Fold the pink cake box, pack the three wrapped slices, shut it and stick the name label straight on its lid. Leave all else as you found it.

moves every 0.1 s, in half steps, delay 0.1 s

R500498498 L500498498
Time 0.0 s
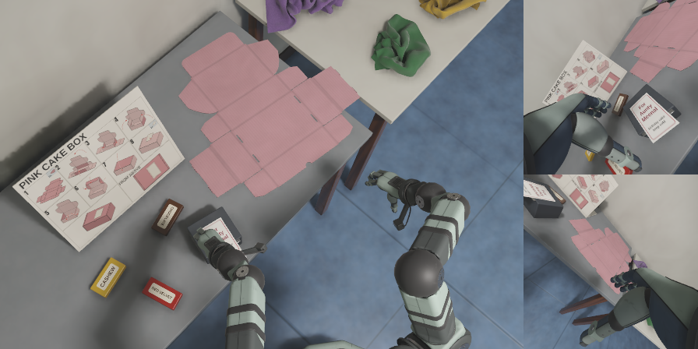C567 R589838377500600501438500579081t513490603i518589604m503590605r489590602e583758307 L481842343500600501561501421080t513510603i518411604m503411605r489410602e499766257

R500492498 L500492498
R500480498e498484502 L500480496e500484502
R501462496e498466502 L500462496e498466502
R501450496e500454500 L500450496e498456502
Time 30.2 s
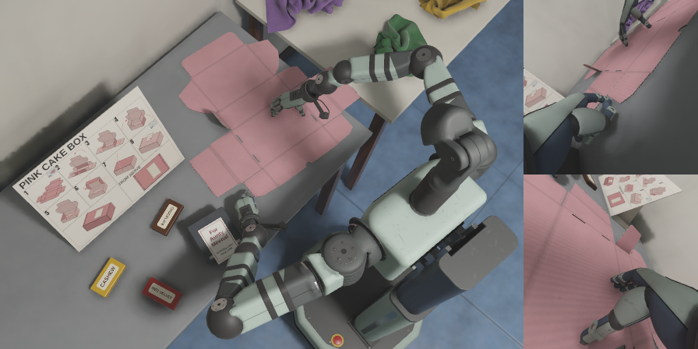C567 R533892468496600501400496501081t513491604i518589604m504588606r489590602e621814464 L502895386506597522538518409000t528435579i524408602m504466554r491469549e489816295

L500506502
Rt501508502m499498501 L500508502
L500508502
L500510502i500501501
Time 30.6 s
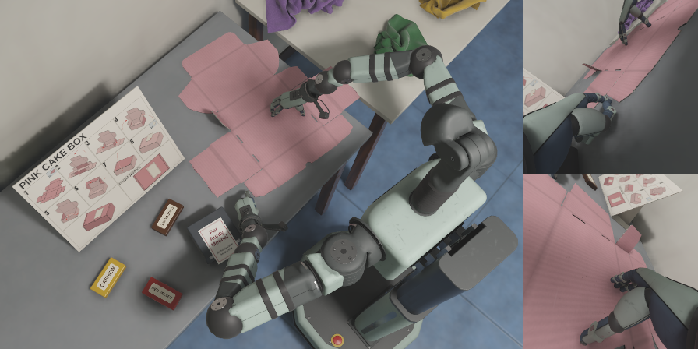C567 R533892468496600501400496501081t513491603i518589604m503588606r489590602e621814464 L502896386506597522538518409000t528435579i524408601m504466554r491469549e489816295

Rm500499501 L500512502
L500498502
Rt502507502
Rm500500501
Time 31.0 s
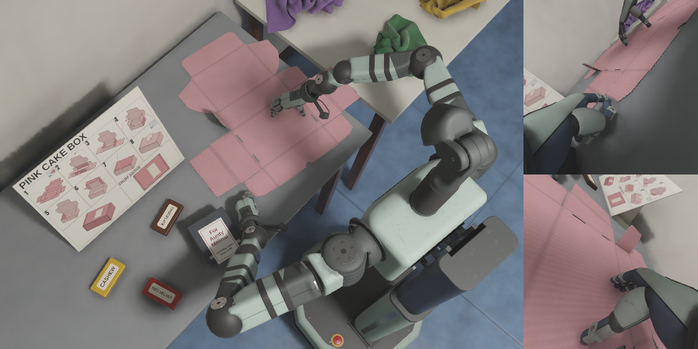C567 R533892468496600501400496501081t512491603i518589604m503588606r489590602e621814464 L502896386506597522538518409000t528435579i524407602m504466554r491469549e489816295

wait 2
Rt502506502
Rm500501500 L502502502
L504500503i500501500
L507500505
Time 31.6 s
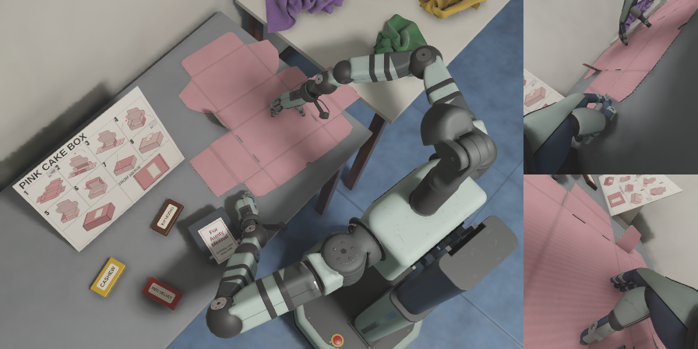C567 R533892468496600501400496501081t513491604i518589604m503588605r489590602e621814464 L502896386506597522538518409000t528435579i524408602m504466554r491469549e489816296

L507500507
Rt502505501m499502501 L507500507
L507502507
L509502507i501500500
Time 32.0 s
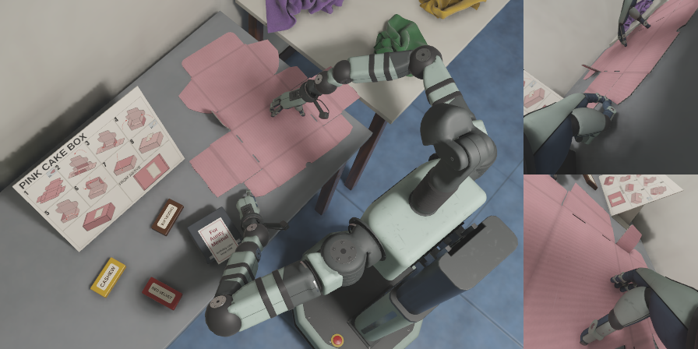C567 R533892468496600501400496501081t513490604i518589604m503588605r489590602e621813464 L503896387506597522538518409000t528435579i523409602m504466554r491469549e488816297

Rt502505501m500503501 L500500502i502500500
hold
Rt502505502 Li503500500
Li503500500
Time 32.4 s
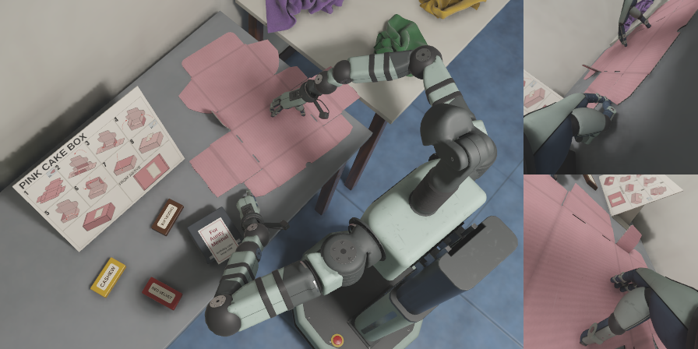C567 R533892468496600501400496501081t513490603i518589604m503588605r489590602e621814464 L503896387506597522538518409000t528435579i523409602m504466554r491469549e488816297

Rt502504501m500504501
Li503499500
Rm499504500
Rm499505500 L507502505
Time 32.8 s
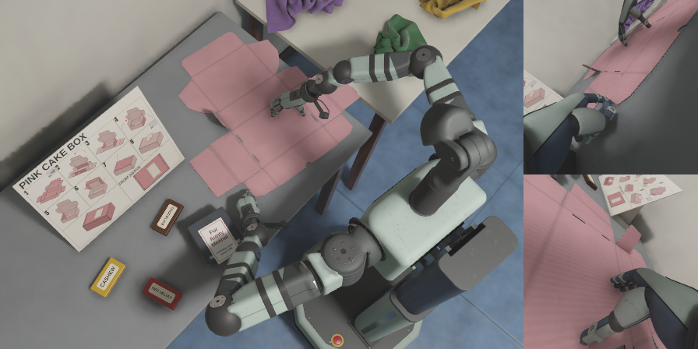C567 R533892468496600501400496501081t513490603i518589604m504588606r489590602e621814464 L503896387506597522538518409000t528435579i524409602m504466554r491469549e488816297

L509502507
L509500507i503498499
L507496507i504498499
L507490507i505498499
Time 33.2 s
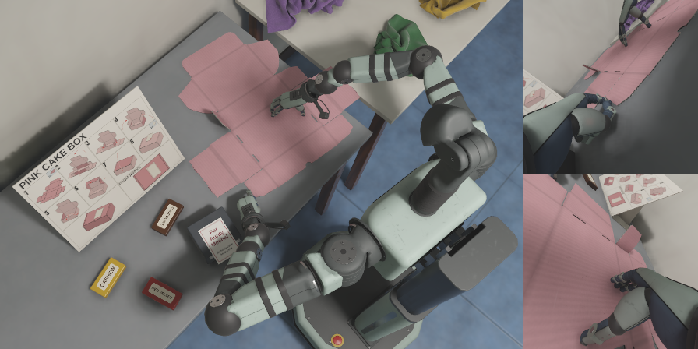C567 R533892468496600501400496501081t512490603i518589604m503588606r489590602e621814464 L503896387506597522539518410000t528435579i522409603m504466554r491469549e488816297

Rt503504500m499506499 L507484507
Rt503503500 L509476507i506497498
L511472509i507496498
Rt503504501m500504500 L513470510
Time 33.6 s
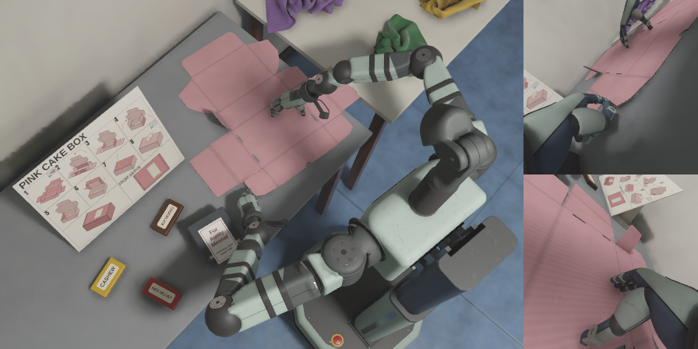C567 R533892468497600501400497501081t512490603i518589604m503591605r489590602e621813464 L504892387506597522539518410000t528435579i522409602m504466554r491469549e489815296

L516468512
L518468516i508496498
Rm500503500 L518472518
Rm500502500 L518480516i508496498
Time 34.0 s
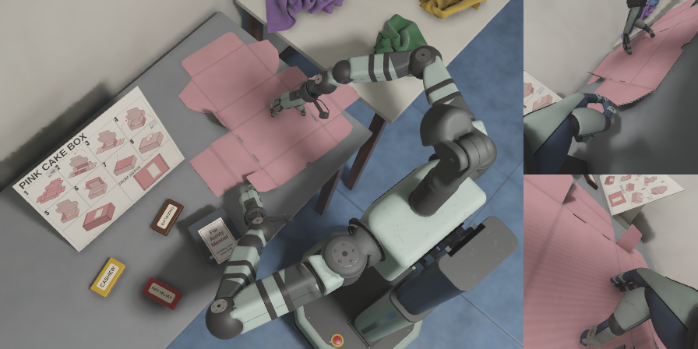C567 R533892468497600501400497501081t512490603i518589604m503591605r489590602e621813464 L506885389506597522539518410000t528435579i523409602m504466554r491469549e489813295

L514488514
L502494504
Rt503504501m500501501 L487502494i501501500
Rt503504501 L471524481i496502501
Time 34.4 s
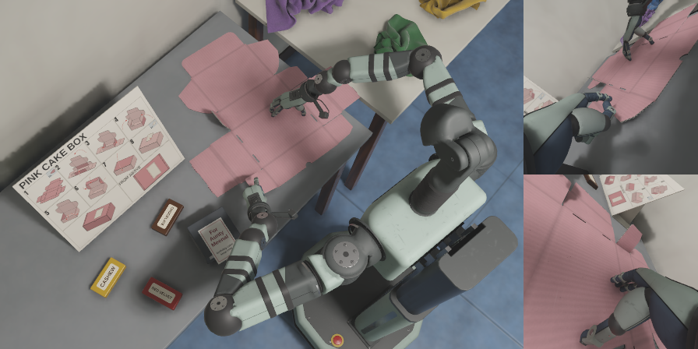C567 R533892468497600500400497501081t513490603i518589604m504591605r489590602e621813464 L507883390506597522538518409000t528435579i530405600m504466554r491469549e489813295

Rm500500501 L467550476i494502501
L476564483i496502501
L491560493
Rm499499501 L502538504
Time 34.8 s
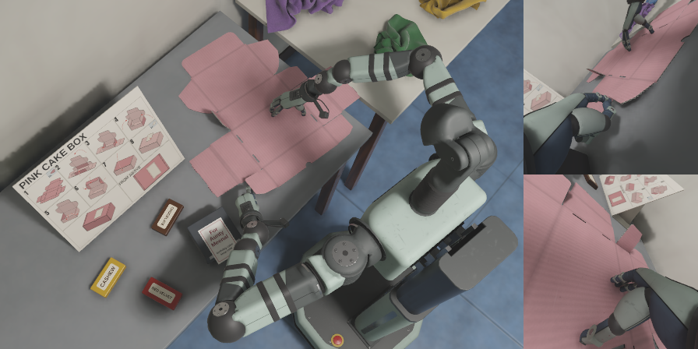C567 R533892468497600501400497501081t513490603i518589604m504591605r489590602e621813464 L502893386506597522538518409000t528435579i525407602m504466554r491469549e489815295

L509514509
Rt502504501 L513500510
Rm499499501 L513498508i499500500
L511494509
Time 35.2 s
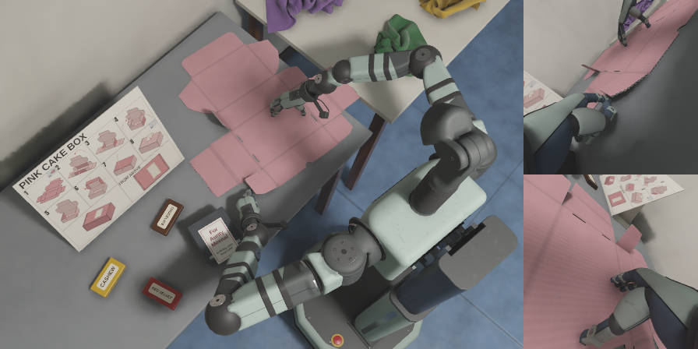C567 R533892468497600501400497501081t513490603i518589604m503591605r489590602e621813464 L503896387506597522538518409000t528435579i525408602m504466554r491469549e488816298

Rm500498501 L509486509
L509476509
L511472511i501500500
L514470512
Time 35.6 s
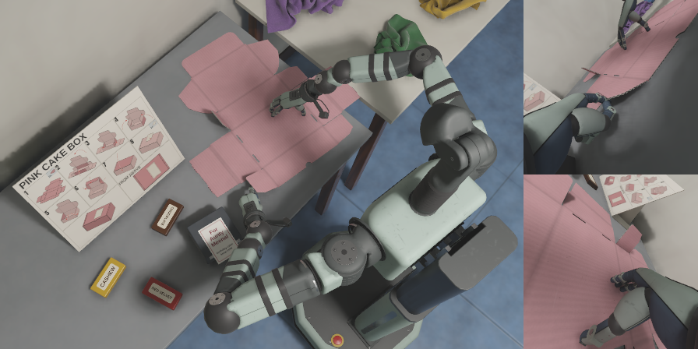C567 R533892468497600501400497501081t513490603i518589604m503591605r489590602e621813464 L505892389506597522538518409000t528435579i523408602m504466554r491469549e488815298

L518468514
Rm500497502 L520470516
L523472519
L527476521
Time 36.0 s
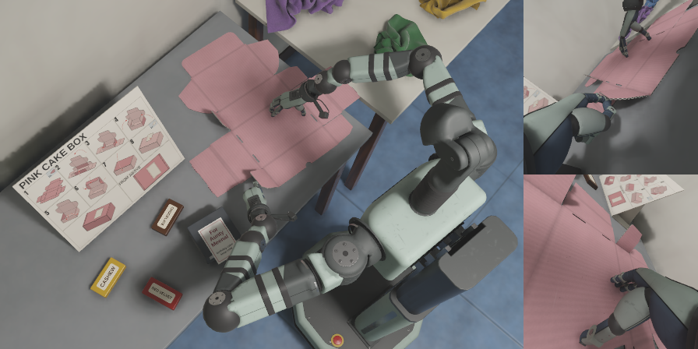C567 R533892468497600501400497501081t513490603i518589604m503591605r489590602e621813464 L509886392506597522538518409000t528435579i524408602m504466554r491469549e486813300

L531482524i501499500
Rm499497501 L536490528e486502548
L538496529e489508556
Rm499496501 L540502529e488506562
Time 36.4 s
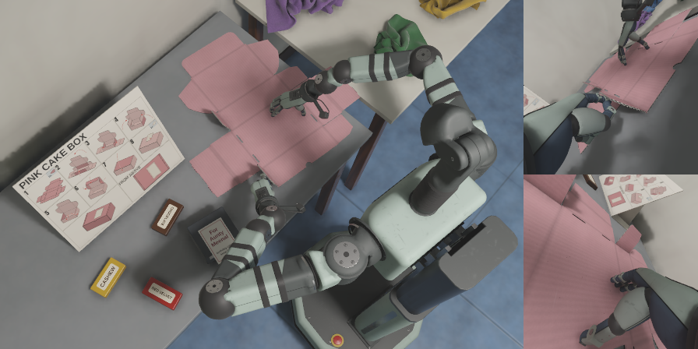C567 R533892468496600501400496501081t513490603i518589604m503591605r489590602e621813464 L515883397506597522538518409000t528435579i524407602m504466554r491469549e484813309

Rt502505500 L538504528
L535508526
L531512524
Rt502505501 L527516521
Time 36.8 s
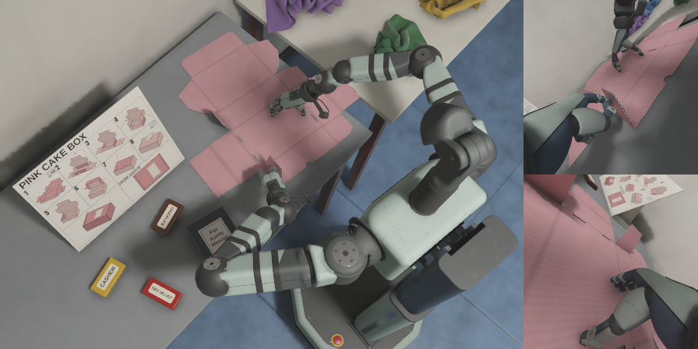C567 R533892468496600501400496501081t513490602i518589604m503591605r489590602e621813464 L523884402507597522538518409000t528435579i524407602m504466554r491469549e482814322

L522518517
Rm500495501 L516516512
Rm500495502 L509506507
Rm500494502 L489480493
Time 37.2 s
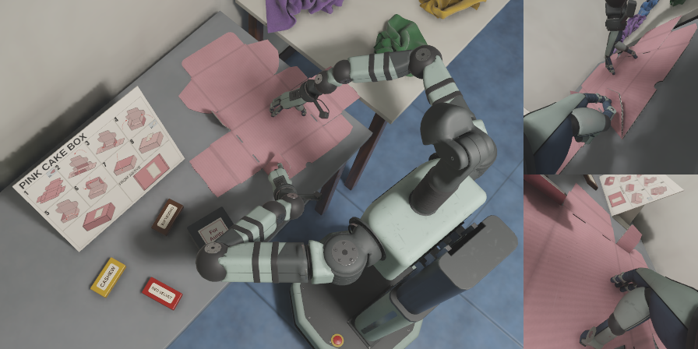C567 R533892468497600501400497501081t513489602i518589604m503591605r489590602e621813464 L527887405506597522538518409000t528435579i524407602m504466554r491469549e482817328

L469452478i501501500
L456440469
L450444468498504500500
L434462472496512500500i499500500
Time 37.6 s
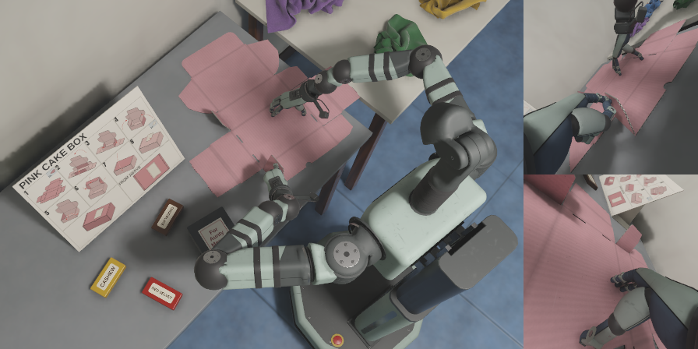C567 R533892468496600501400496501081t513489602i518589604m503591605r489590602e621813464 L520877400507597522538518409000t528435579i525408602m504466554r491469549e482808314

L421480478494518499500
Rm500493502 L409494479492524499500
L401500480492528499500
L399502480494530499500
